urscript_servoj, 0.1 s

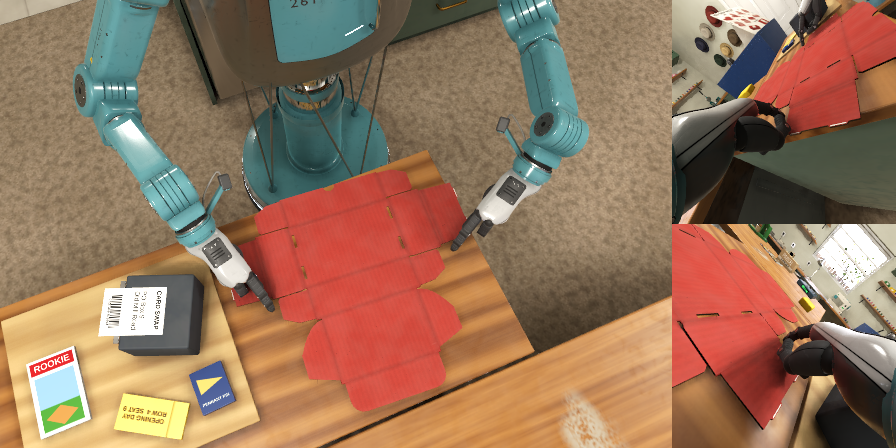R joints 6 34 -3 115 34 -58 2, 490 -299 -4, 18 4 -98, 95 25 18, 0, tips 33 78 95, 28 111 121, 5 41 64. L joints 38 27 -29 87 65 -63 -40, 548 135 -4, 9 -16 -98, -49 85 -18, 0, tips 33 -78 94, 28 -110 121, 5 -41 64. Torso joints 268. Base. Camera 784 -237 930, -34 13 -93, 37 93 -1
servoj([0.1079, 0.6004, -0.0471, 2.0005, 0.5986, -1.0186, 0.0268]) # right
rq_move(255) # right
set_thumb([0.033, 0.078, 0.095]) # right
set_index([0.028, 0.111, 0.121]) # right
set_middle([0.005, 0.041, 0.064]) # right
servoj([0.6705, 0.4680, -0.5116, 1.5168, 1.1382, -1.0919, -0.6937]) # left
rq_move(255) # left
set_thumb([0.033, -0.078, 0.094]) # left
set_index([0.028, -0.110, 0.121]) # left
set_middle([0.005, -0.041, 0.064]) # left
set_torso([0.268])
set_base([0.000, 0.000, 0.0000])

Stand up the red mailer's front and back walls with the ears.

servoj([0.0971, 0.5953, -0.0499, 2.0210, 0.5829, -1.0336, 0.0408]) # right
set_thumb([0.032, 0.078, 0.095]) # right
set_index([0.028, 0.109, 0.122]) # right
set_middle([0.005, 0.040, 0.064]) # right
servoj([0.6614, 0.4719, -0.5156, 1.5340, 1.1267, -1.0940, -0.6791]) # left
set_thumb([0.032, -0.078, 0.094]) # left
set_index([0.030, -0.109, 0.122]) # left
set_base([0.000, 0.000, -0.0001])
